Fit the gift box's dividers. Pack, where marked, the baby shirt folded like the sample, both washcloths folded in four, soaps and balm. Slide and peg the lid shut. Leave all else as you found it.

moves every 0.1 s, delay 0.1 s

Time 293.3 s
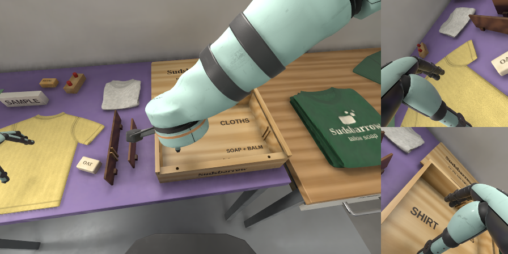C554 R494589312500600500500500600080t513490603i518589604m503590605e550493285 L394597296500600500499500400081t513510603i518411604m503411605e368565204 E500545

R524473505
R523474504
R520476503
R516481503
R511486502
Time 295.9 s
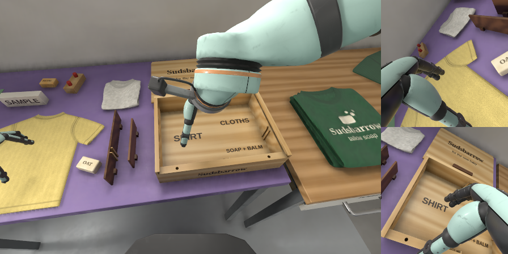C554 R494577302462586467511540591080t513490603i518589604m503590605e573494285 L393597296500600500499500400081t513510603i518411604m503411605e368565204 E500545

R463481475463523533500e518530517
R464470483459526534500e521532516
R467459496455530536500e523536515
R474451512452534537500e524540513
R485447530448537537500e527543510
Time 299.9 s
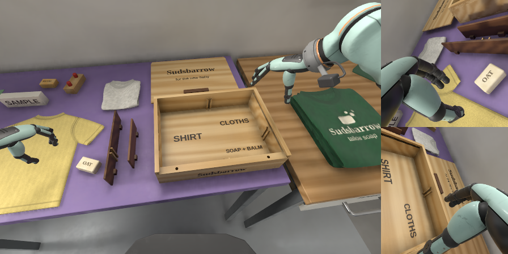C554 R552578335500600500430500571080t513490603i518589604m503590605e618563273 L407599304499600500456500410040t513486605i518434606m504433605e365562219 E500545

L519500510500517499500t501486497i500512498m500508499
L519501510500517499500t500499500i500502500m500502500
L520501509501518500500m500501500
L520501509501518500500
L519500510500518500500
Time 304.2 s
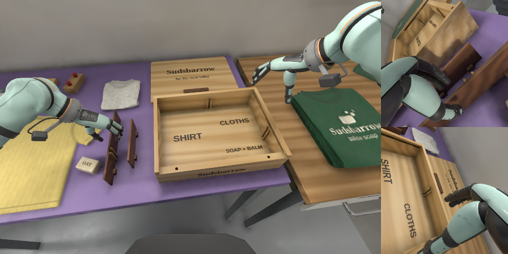C554 R552578335500600500430500571080t513490603i518589604m503590605e618562272 L437612320501600500401501487037t513486605i518436606m504436605e377578258 E500545

L501504499
L501504499
L500504499501500500500
L500504499
L500504499
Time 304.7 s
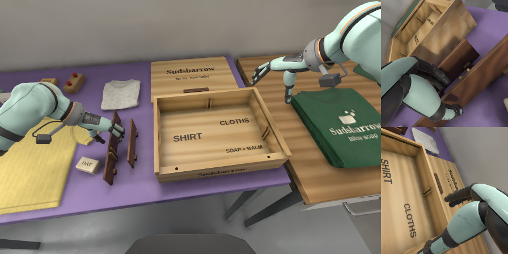C554 R552578335500600500430500571080t513490603i518589604m503590605e618562272 L437615320501600500401501487037t513486605i518436606m504436605e377581257 E500545

L500505499
L500503499
hold
L500499499
hold
hold
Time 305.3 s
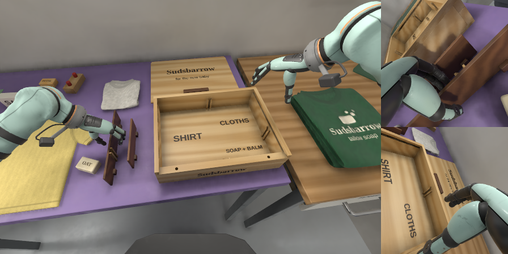C554 R552578335500600500430500571080t513490603i518589604m503590605e618562272 L437618320501600500401501487037t513486605i518436606m504436605e378582257 E500545

Lt500495500i500506500m500505500
hold
Lt500495500i500506500m500505500
Lt500495500i500506500m500505500
Lt500496500i500506500m500505500
Lt500496500i500506500m500505500
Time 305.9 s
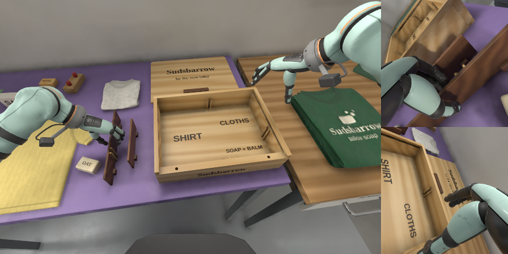C554 R552578335500600500430500571080t513490603i518589604m503590605e618562272 L437618320501600500401501488022t513479605i518445606m504443605e378582257 E500545

Lt500495500i500506500m500505500
Li500506500m500505500
Lt500495500i500506500m500505500
Lt500495500i500507500m500505500
Lt500495500i500507500m500505500
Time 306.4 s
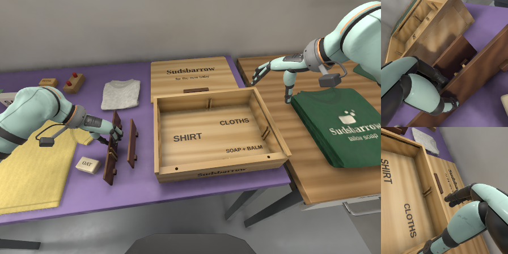C554 R552578335500600500430500571080t513490603i518589604m503590605e618562272 L437618320501600500401501488008t513473605i518453606m504451605e378582257 E500545

Lt500495500m500505500
Lt500499500i500503499m500505500
Lt500494498i499505498m500501499
Lt502481492i498514494m500505497
Lt504469484i498521489m500508494
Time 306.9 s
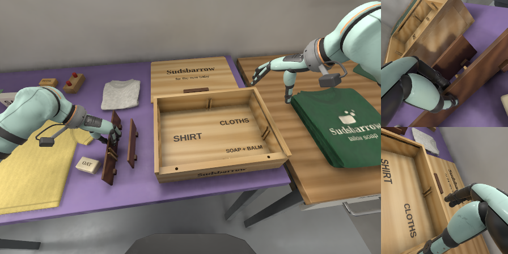C554 R552578335500600500430500571080t513490603i518589604m503590605e618562272 L437618320501600500401501487003t513471605i518456606m504455605e378582257 E500545

Lt505466481i498525486m501510494
Li500526486
Lt505468482
hold
hold
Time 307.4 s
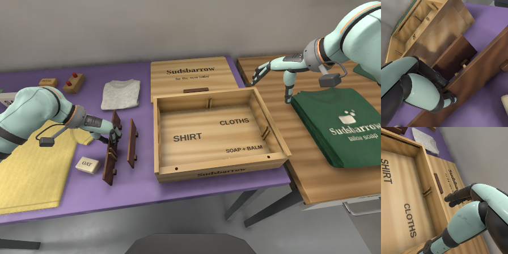C554 R552578335500600500430500571080t513490603i518589604m503590605e618562272 L437618320501600500401501487000t514469604i518457606m507456604e378582257 E500545

R501499499 L500493499
R502499500500499500500 L500487498
R503499500 L500481499
R504499500 L500475499
R504500501 L501470499500500501500
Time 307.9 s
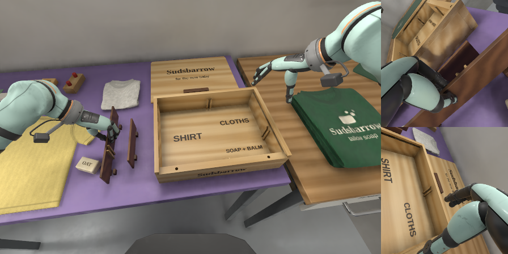C554 R553578335500600500429500571080t513490603i518589604m503590605e618562272 L438612320501600500401501487000t513469604i518457606m507456604e377579258 E500545

R505500501500499500500 L503468500
R505500501 L508469500
R505500501 L512470501
R506500501500499500500 L515472502
R506500501 L518474502i497524486m497511494
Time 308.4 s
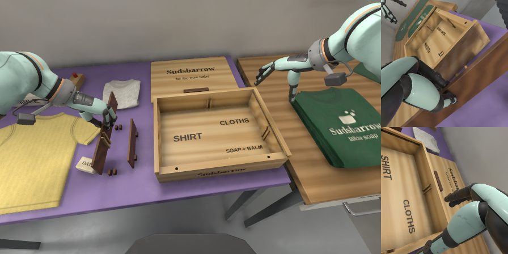C554 R556579337500600500428500570080t513490603i518589604m503590605e619563271 L442595321500600500401500487000t513469604i518457606m507456604e376570263 E500545

R505500501 L523481503
R505500501500499499500 L527489503
R505500501 L530495504e518506522
R505500501 L531498504e519508521
R505500501500499500500 L530499504e520507520
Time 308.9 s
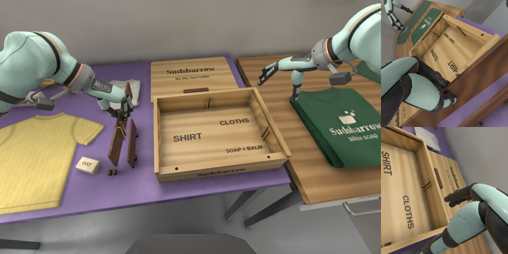C554 R559580338501600500427501569080t513490603i518589604m503590605e619563270 L457589323499600500401499487000t513469604i518457606m507456604e384568276 E500545

R505500501 L530499504
R505500501 L531498505
R504500501501499500500 L531499505t506467481m497512493
R504500501 L530499504
R505500501500499500500 L530499504
